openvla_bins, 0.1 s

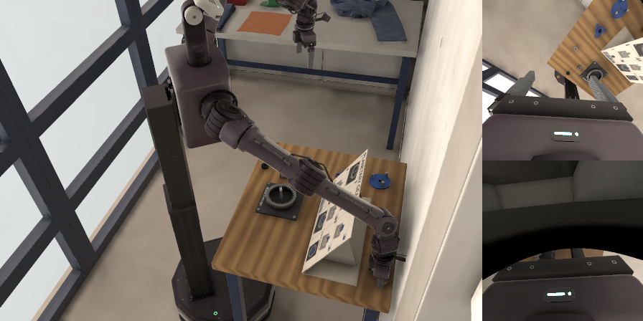R 482 412 1581, 15 74 65, -33 66 -67, 26. L 247 -404 1796, 7 73 68, 26 65 -72, 110. Base. Camera 1428, -7 -73 -68

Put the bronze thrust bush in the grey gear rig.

127 124 124 128 128 128 39 128 128 128 128 128 128 255 128 128 128
